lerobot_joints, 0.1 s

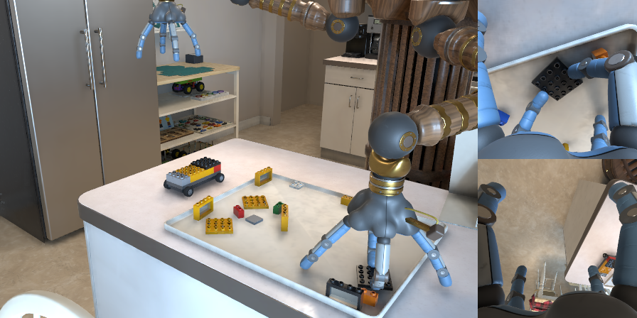R joints 50 105 -83 82 104 -98 -56, 752 -349 1233, 0 0 -100, 0 100 0, 195, tips 0 -110 179, 109 0 179, 0 109 179, -109 0 179. L joints 80 84 -97 79 86 -81 -123, 610 719 930, 0 0 -100, 54 84 0, 52, tips 0 35 168, 129 0 169, 0 -36 168, -132 0 169. Torso joints 349. Base. Camera 1128 1309 1439, -35 -87 -35, -93 37 1
{"right_j1.pos": 50.2, "right_j2.pos": 105.2, "right_j3.pos": -83.3, "right_j4.pos": 82.5, "right_j5.pos": 104.3, "right_j6.pos": -98.3, "right_j7.pos": -55.8, "right_grip.pos": 100, "right_thumb_x.pos": 0.0, "right_thumb_y.pos": -109.6, "right_thumb_z.pos": 178.9, "right_index_x.pos": 109.4, "right_index_y.pos": 0.0, "right_index_z.pos": 179.0, "right_middle_x.pos": 0.0, "right_middle_y.pos": 109.4, "right_middle_z.pos": 179.0, "right_ring_x.pos": -109.4, "right_ring_y.pos": 0.0, "right_ring_z.pos": 179.0, "left_j1.pos": 80.2, "left_j2.pos": 84.5, "left_j3.pos": -97.4, "left_j4.pos": 79.0, "left_j5.pos": 85.8, "left_j6.pos": -81.3, "left_j7.pos": -123.4, "left_grip.pos": 27, "left_thumb_x.pos": 0.0, "left_thumb_y.pos": 35.5, "left_thumb_z.pos": 168.4, "left_index_x.pos": 129.5, "left_index_y.pos": 0.0, "left_index_z.pos": 169.5, "left_middle_x.pos": 0.4, "left_middle_y.pos": -36.4, "left_middle_z.pos": 168.5, "left_ring_x.pos": -131.9, "left_ring_y.pos": 0.0, "left_ring_z.pos": 169.0, "t1.pos": 348.6, "forward.pos": 0.0, "left.pos": 0.0, "turn_left.pos": 0.0}

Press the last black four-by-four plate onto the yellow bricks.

{"right_j1.pos": 50.3, "right_j2.pos": 105.2, "right_j3.pos": -83.3, "right_j4.pos": 82.5, "right_j5.pos": 104.3, "right_j6.pos": -98.3, "right_j7.pos": -55.8, "right_grip.pos": 100, "right_thumb_x.pos": 0.0, "right_thumb_y.pos": -109.6, "right_thumb_z.pos": 178.9, "right_index_x.pos": 109.4, "right_index_y.pos": 0.0, "right_index_z.pos": 179.0, "right_middle_x.pos": 0.0, "right_middle_y.pos": 109.4, "right_middle_z.pos": 179.0, "right_ring_x.pos": -109.4, "right_ring_y.pos": 0.0, "right_ring_z.pos": 179.0, "left_j1.pos": 80.2, "left_j2.pos": 84.6, "left_j3.pos": -97.2, "left_j4.pos": 78.8, "left_j5.pos": 85.9, "left_j6.pos": -81.5, "left_j7.pos": -123.6, "left_grip.pos": 19, "left_thumb_x.pos": 0.0, "left_thumb_y.pos": 33.1, "left_thumb_z.pos": 165.9, "left_index_x.pos": 123.8, "left_index_y.pos": 0.0, "left_index_z.pos": 173.2, "left_middle_x.pos": 0.2, "left_middle_y.pos": -31.1, "left_middle_z.pos": 164.9, "left_ring_x.pos": -131.4, "left_ring_y.pos": 0.0, "left_ring_z.pos": 169.6, "t1.pos": 348.6, "forward.pos": 0.1, "left.pos": 0.0, "turn_left.pos": 0.0}
